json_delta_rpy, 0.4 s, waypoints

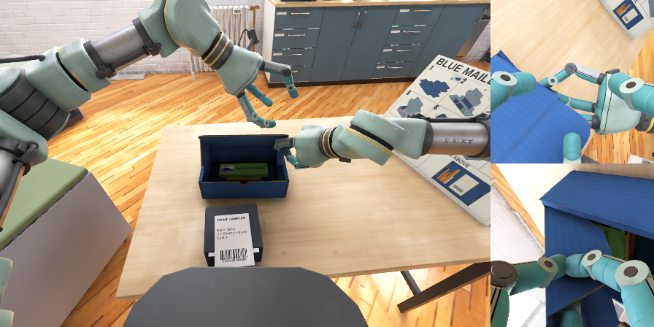R 534 -102 912, 63 42 -66, -72 64 -28, 3, tips 0 -11 144, 6 -3 141, -9 4 144. L 542 -69 1036, 6 -72 -69, -6 -70 72, 71, tips 0 43 147, 38 -22 146, -38 -22 147. Base. Head 0 44. Camera 108 -2 1283, 71 0 -70, 0 -100 0

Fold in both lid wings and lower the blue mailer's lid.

{"right": {"position": {"x": 0.1, "y": 0.1, "z": -2.1}, "rotation": {"roll": 0.0, "pitch": 0.3, "yaw": 0.1}, "grip": 0.00, "thumb": {"thumb_x": 0.0, "thumb_y": 8.4, "thumb_z": -4.5}, "index": {"index_x": -10.9, "index_y": 10.5, "index_z": -1.9}, "middle": {"middle_x": 14.3, "middle_y": -14.3, "middle_z": -12.5}}, "left": {"position": {"x": 0.2, "y": 0.6, "z": -5.3}, "rotation": {"roll": -0.2, "pitch": -0.2, "yaw": 0.1}, "thumb": {"thumb_x": 0.0, "thumb_y": 0.1, "thumb_z": 0.0}, "index": {"index_x": 0.1, "index_y": 0.1, "index_z": -0.1}, "middle": {"middle_x": -0.6, "middle_y": -0.5, "middle_z": -0.7}}, "base": {"forward": 0.0, "left": 0.1, "turn_left": 0.0}, "head": {"pan": -0.2, "tilt": 0.0}}
